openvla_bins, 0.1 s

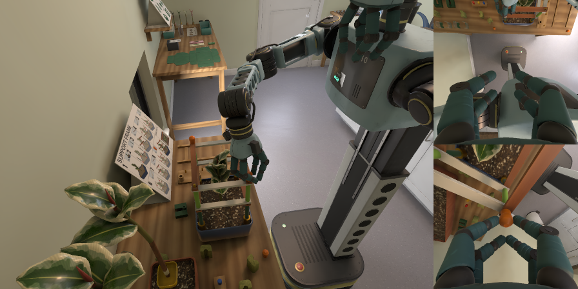R 102 90 661, 26 87 42, 80 -44 41, 18, tips 18 -17 130, 19 18 131, -19 7 128, -19 -7 128. L 292 -194 478, 6 76 65, -12 -64 76, 30, tips 19 23 131, 19 -23 131, -19 -23 131, -19 23 131. Base. Camera 834, -6 -76 -65

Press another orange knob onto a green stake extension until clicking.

129 127 127 128 128 128 64 128 125 128 128 131 128 128 135 129 128 122 129 128 128 128 128 128 128 68 128 128 128 128 128 128 128 128 128 128 128 128 128 128 128
